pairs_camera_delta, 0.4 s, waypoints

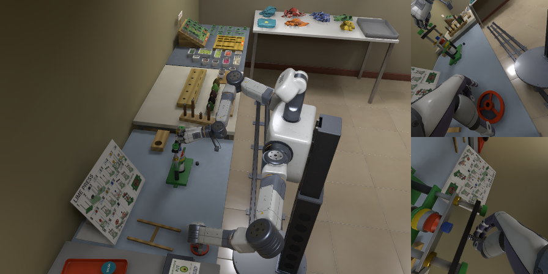R -135 -4 1727, -70 -12 71, -69 39 -61, 6, tips 14 36 123, 23 57 125, 6 59 124, -10 43 56, -22 42 51. L -25 464 1473, -2 79 62, 3 62 -79, 69, tips 15 11 123, 15 -104 124, 6 -44 74, -10 -40 66, -22 -39 59. Base. Camera 2088, 2 -79 -62

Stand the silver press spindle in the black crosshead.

R: position x=+0 y=-2 z=-2 rotation rx=+0.0 ry=-0.4 rz=+0.2 grip=-6 thumb thumb_x=+1 thumb_y=+7 thumb_z=-2 index index_x=-1 index_y=-3 index_z=-1 middle middle_x=+0 middle_y=-5 middle_z=-2 ring ring_x=+0 ring_y=+0 ring_z=+0 little little_x=+0 little_y=+0 little_z=+0 | L: position x=+1 y=-1 z=+0 rotation rx=-0.2 ry=+0.0 rz=-0.1 grip=-1 thumb thumb_x=+0 thumb_y=-1 thumb_z=+0 index index_x=+0 index_y=+0 index_z=+0 middle middle_x=+0 middle_y=+0 middle_z=+0 ring ring_x=+0 ring_y=+0 ring_z=+0 little little_x=+0 little_y=+0 little_z=+0 | base forward=+0 left=+0 turn_left=+0.0
